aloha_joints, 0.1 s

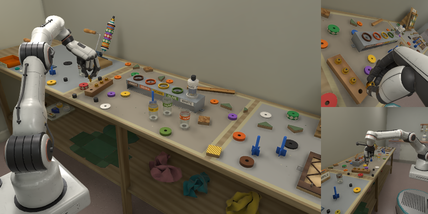R joints -53 47 47 -75 116 65, 584 468 924, 0 0 -100, 62 -78 0, 8, tips 21 52 177, 34 81 178, 9 82 178, -14 61 79, -31 59 72. Torso joints 375. Base. Camera -143 -756 1518, 63 59 -50, 69 -72 1
[-0.921, 0.824, 0.819, -1.303, 2.032, 1.137, 0.06, 0.021, 0.052, 0.177, 0.034, 0.081, 0.178, 0.009, 0.082, 0.178, -0.014, 0.061, 0.079, -0.031, 0.059, 0.072, 0.375, 0.000, 0.000, 0.000]

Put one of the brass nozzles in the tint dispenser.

[-0.922, 0.826, 0.818, -1.304, 2.033, 1.137, 0.00, 0.022, 0.063, 0.173, 0.033, 0.076, 0.176, 0.009, 0.078, 0.176, -0.014, 0.061, 0.079, -0.030, 0.059, 0.073, 0.375, 0.002, 0.004, 0.000]
